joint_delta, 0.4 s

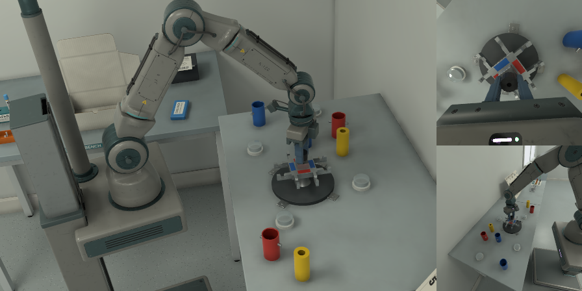R joints 2 28 -12 107 9 46 26, 534 -91 961, 0 1 -100, 70 71 1, 30. Torso joints 535. Base. Camera 31 -1281 1976, 17 78 -60, 95 -29 -11

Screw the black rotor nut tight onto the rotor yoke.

R399512371507595501973471 B500500500
